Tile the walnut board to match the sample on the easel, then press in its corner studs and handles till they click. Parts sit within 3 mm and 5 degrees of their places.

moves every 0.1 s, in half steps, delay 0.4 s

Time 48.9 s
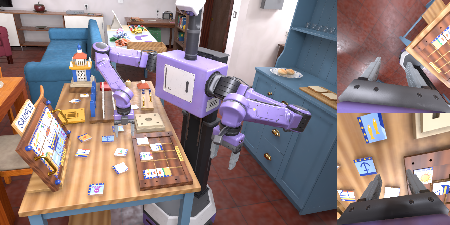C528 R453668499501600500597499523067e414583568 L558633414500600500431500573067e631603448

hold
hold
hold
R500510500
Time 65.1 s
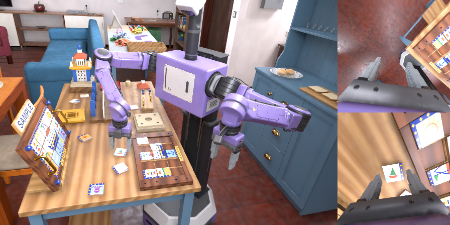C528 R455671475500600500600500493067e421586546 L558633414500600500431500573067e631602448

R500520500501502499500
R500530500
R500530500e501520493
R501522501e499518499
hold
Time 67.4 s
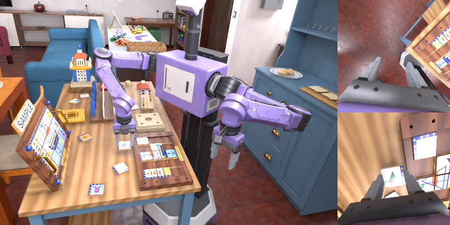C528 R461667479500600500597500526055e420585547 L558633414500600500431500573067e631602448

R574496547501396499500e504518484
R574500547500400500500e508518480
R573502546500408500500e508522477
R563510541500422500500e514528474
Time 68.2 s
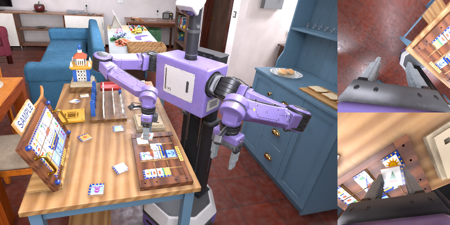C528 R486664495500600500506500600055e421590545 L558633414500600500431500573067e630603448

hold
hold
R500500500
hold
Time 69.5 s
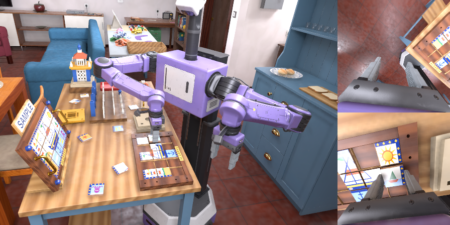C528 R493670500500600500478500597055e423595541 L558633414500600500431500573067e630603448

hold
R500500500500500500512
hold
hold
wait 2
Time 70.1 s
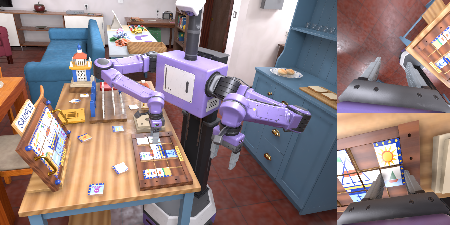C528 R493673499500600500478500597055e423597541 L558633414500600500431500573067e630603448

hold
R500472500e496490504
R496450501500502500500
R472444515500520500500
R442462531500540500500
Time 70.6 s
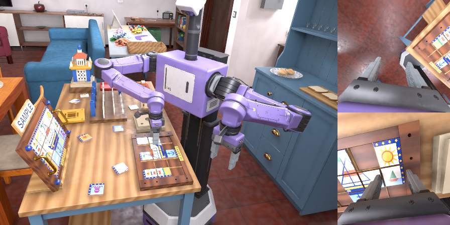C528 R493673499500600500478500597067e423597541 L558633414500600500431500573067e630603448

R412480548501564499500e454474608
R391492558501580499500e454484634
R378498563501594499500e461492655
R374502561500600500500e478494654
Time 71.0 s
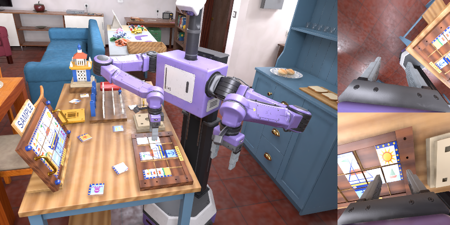C528 R491665501500600500484500599067e422593543 L558633414500600500431500573067e630602448

R374508558501604501500e490502654
R375512557501604501500e504506646
R385520558501600501500e515512628
R398524557501592501500e521518610
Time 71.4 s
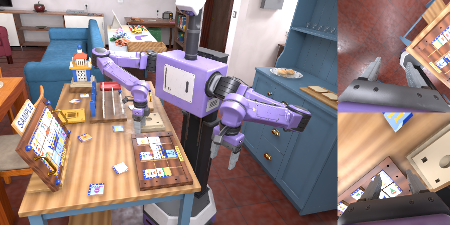C528 R472664510501600500532500595067e414589564 L558633414500600500431500573067e631602448

R424532549501578501500
R447534538501562501500
R472526520501538501500
R487514510
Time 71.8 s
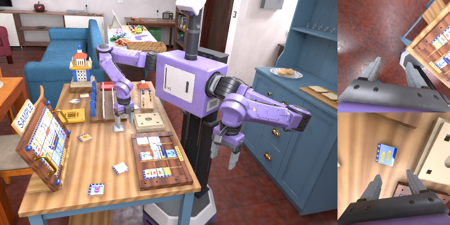C528 R451666520501600499581500559067e414590591 L558633414500600500431500573067e631603448

hold
hold
hold
R501510501500502500500
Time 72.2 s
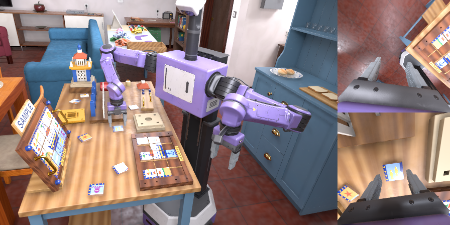C528 R442671526500600500596500528067e417593603 L558633414500600500431500573067e630603448

R501520501500504500500
R501530501
R501530501
R501522501
hold
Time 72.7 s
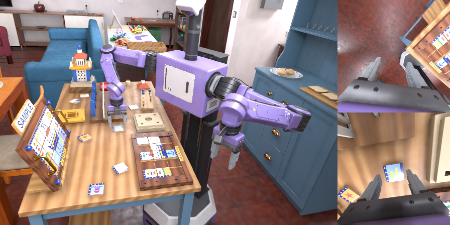C528 R442672526500600500596500527067e417593603 L558633414500600500431500573067e630603448

hold
hold
R500500500500500500460
R500500500500500500460
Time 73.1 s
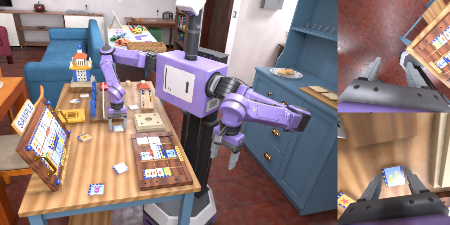C528 R442677527500600500597500525067e416595602 L558633414500600500431500573067e630603448

R500500500500500500460
R500500500500500500490
R500496500500500500490
R500484500500500500490
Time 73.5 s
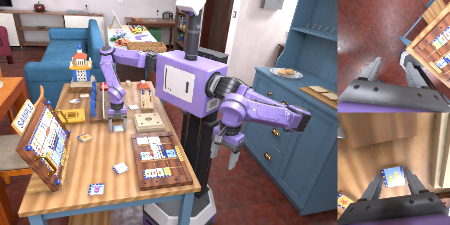C528 R442677527500600500597500525055e416595602 L558633414500600500431500573067e630603448

R501468499500498500500
R511460491500482500500
R524458481500460500500
R543464467500436500500e485486455
R559470460500418500500e483488431
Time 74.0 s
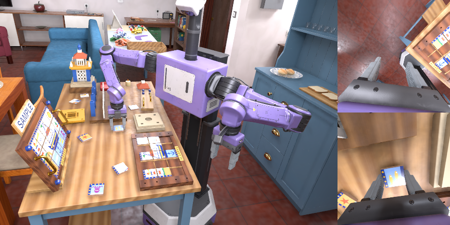C528 R442675527500600500597500525055e416594602 L558633414500600500431500573067e630603448

R571476455500406500500e482488418
R577482458500400500500e486492411
R580486461500398500500e490498410
R582488465500398500500
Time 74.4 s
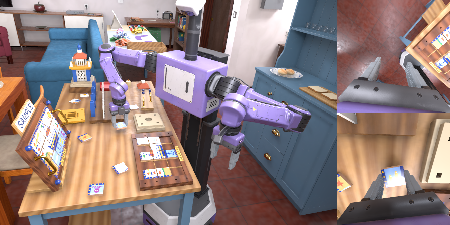C528 R447669523500600500587500549055e415592599 L558633414500600500431500573067e630603448

R582490465500396497500
R580492461499396499500e508502402
R580494458499396499500e511512405
R579494456499398499500e517518405
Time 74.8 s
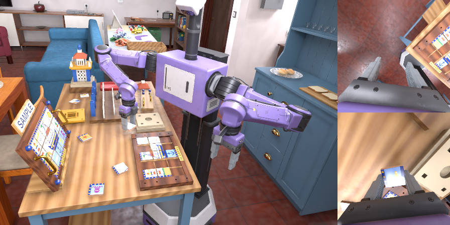C528 R460665515499600501543500590055e413590583 L558633414500600500431500573067e631602448

R579496456500398500500e524524403
R579496456500398500500
R579500456500396500500
R579498456499396499500e540526416 Le501500501
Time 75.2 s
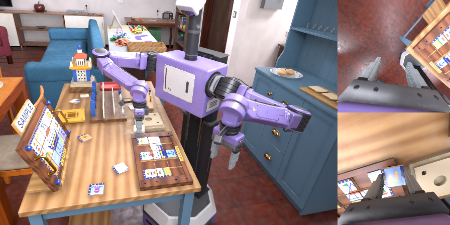C528 R475664509500600500480500598055e414590566 L558633414500600500431500573067e630603448

R579500456500396497500e544536420
R579500459500398497500e547536426
R577504458499402499500e553536428
R576506459499408499500e556536434
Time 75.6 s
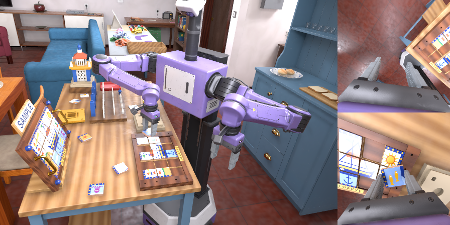C528 R488664501499600501426499568055e419594548 L558633414500600500431500573067e630603448

R567508462499422499500e556536443
R555512469499440499500e543530458
R534516480499464499500e529526476
R514518491
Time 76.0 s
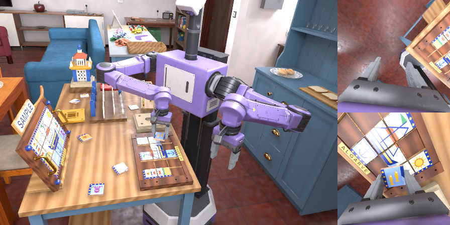C528 R502664494500600501401500512055e428599534 L558633414500600500431500573067e630603448

R501514499
R499508501
hold
hold
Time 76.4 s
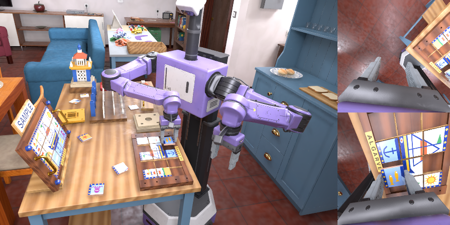C528 R512666489500600501402500478055e436605526 L558633414500600500431500573067e630603448

hold
R499510499
R499520499499500501500
R499528499
R500526500
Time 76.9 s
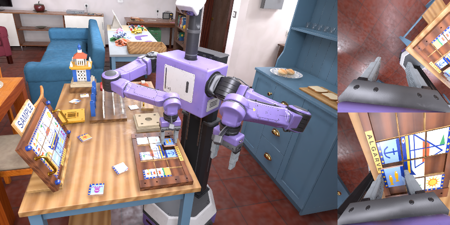C528 R512668489500600500403500477055e437607526 L558633414500600500431500573067e630603448

R500518500
hold
hold
hold
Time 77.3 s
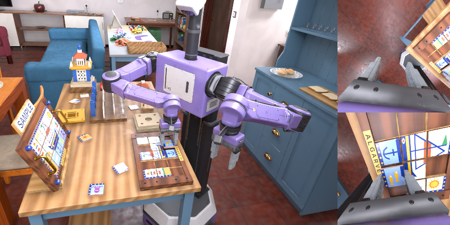C528 R511671488500600500403500477055e437608526 L558633414500600500431500573067e630603448

R500500500500500500512
hold
hold
hold
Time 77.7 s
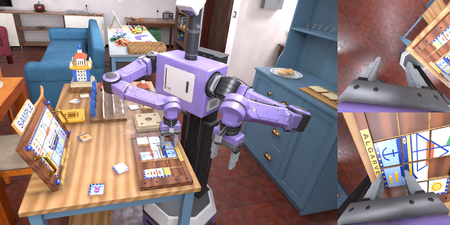C528 R511673488500600500403500477055e437609526 L558633414500600500431500573067e630603448

hold
hold
R500486500e500498500
R497468503e497486500
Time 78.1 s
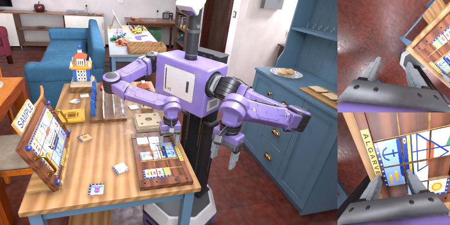C528 R511673488499600500403499477067e437609526 L558633414500600500431500573067e630603448

R485444516500504500500e480468512
R467430532500510500500
R439428557501518499500
R412434576501522499500e422444592
R389442574500526500500e417454617
R376448558501528501500e426464631
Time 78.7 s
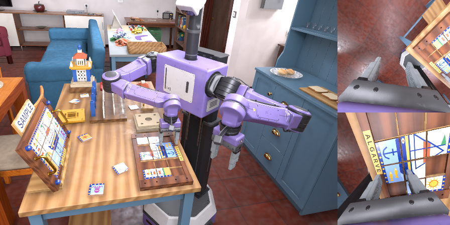C528 R511670488500600500403499478067e436607526 L558633414500600500431500573067e630603448

R363458537501528501500e440472637
R355464523503528500500e454480639
R349472523503528500500e464492646
R348476533501530501500e480496645
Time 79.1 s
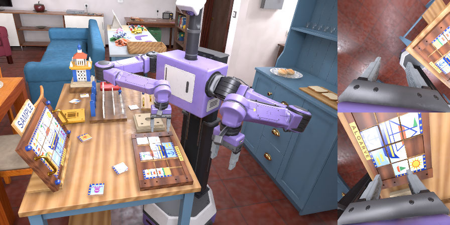C528 R497656500500600499401500490067e424597540 L558633414500600500431500573067e630603448

R351482547501530501500
R355484560501528501500
R362486573501528501500
R368488584501528501500
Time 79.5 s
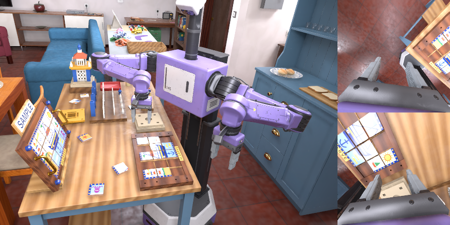C528 R473649505501600500400501507067e414594565 L558633414500600500431500573067e631603448

R377488595501530501500
R386490606501528501500
R396490619501528501500
R406492626501528501500
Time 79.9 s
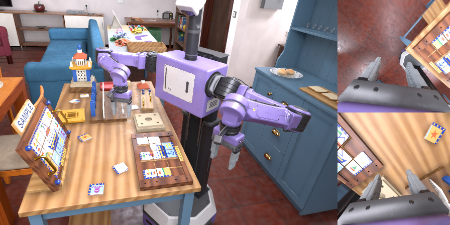C528 R448646514501600500403501524067e414593591 L558633414500600500431500573067e630603448

R419492636501530501500
R430492641501530501500e599508607
R444492647501528501500e610506599
R456492652503528500500e614504586
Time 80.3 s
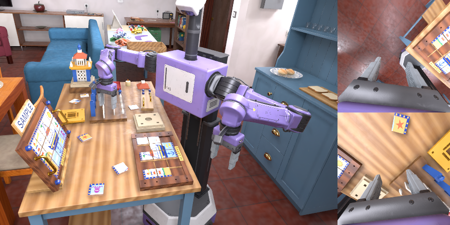C528 R427644532500600500408500540067e422594615 L558633414500600500431500573067e630603448

R467492655503528500500e623508577
R470492652501530499500
R447494638500528500500
R418496624501528501500
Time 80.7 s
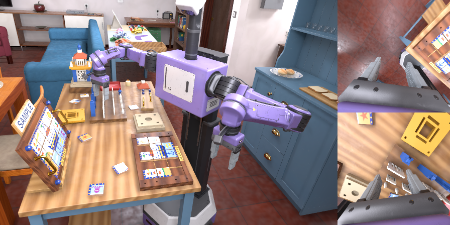C528 R414642555500600499417500556067e439596635 L558633414500600500431500573067e630602448

R394498615503528500500
R384502611503530500500
R383504609501530499500
R384506608501528501500
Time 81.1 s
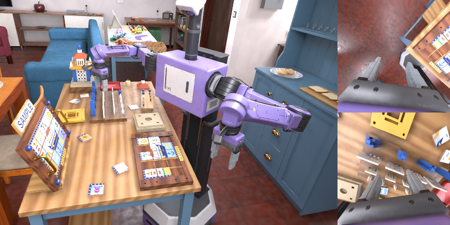C528 R409641578500600499426501568067e459597647 L558633414500600500431500573067e630603448

R386508609501526501500
R387512605501526501500
R401522593501522501500
R419534575503518503500
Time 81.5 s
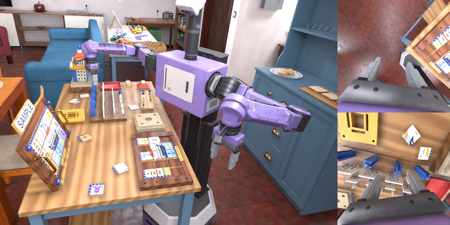C528 R388641600500600499441501581067e458598646 L558633414500600500431500573067e630603448

R451554547503510503500
R478574523
R493588507
R499594501
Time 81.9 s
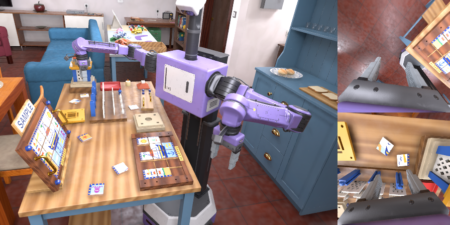C528 R369643618501600499454501589067e449598642 L558633414500600500431500573067e630603448

R499594501
R499590501
R499562501
hold
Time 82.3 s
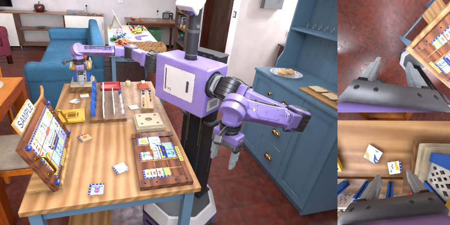C528 R363654624500600500458500591067e445599639 L558633414500600500431500573067e630603448

hold
hold
hold
R500500500
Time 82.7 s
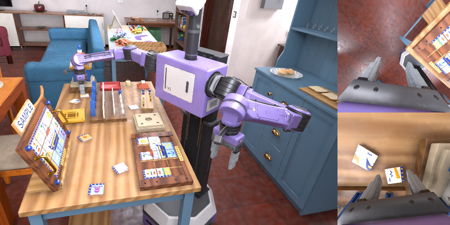C528 R362670624500600500458500591067e444600638 L558633414500600500431500573067e630603448

R501506501500502500500
R504518504500506500500
R506528506500508500500
R504534504
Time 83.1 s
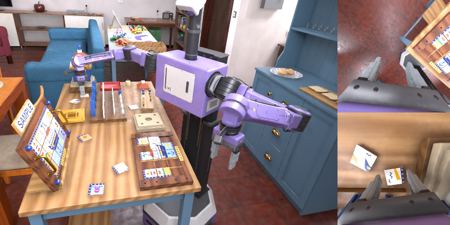C528 R363671624500600500458500591067e444600638 L558633414500600500431500573067e630603448

R501528501
hold
hold
hold
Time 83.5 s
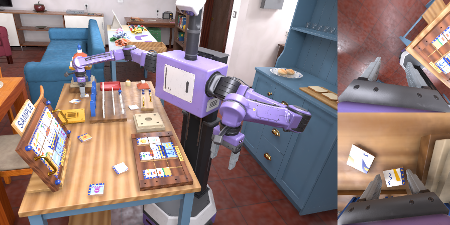C528 R363674625500600500461500592067e444600638 L558633414500600500431500573067e630603448

R500500500500500500460
R500500500500500500460
R500500500500500500460
R500500500500500500490
R500494500500500500490
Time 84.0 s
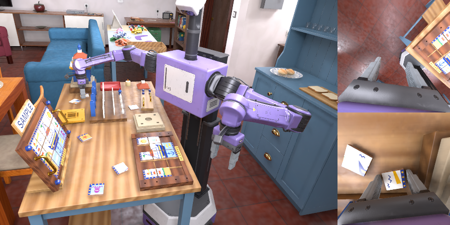C528 R363677625500600500461500592067e443600638 L558633414500600500431500573067e630603448

R500462500499500499490
R500426500
R501398499
R501390499
R500388500
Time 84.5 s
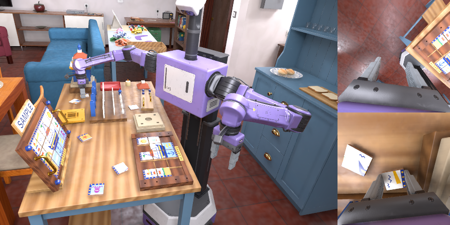C528 R363677625500600500461500592055e443600638 L558633414500600500431500573067e630603448

R500388500501500499500
R500388500
R503394494501498499500
R522424469500494500500
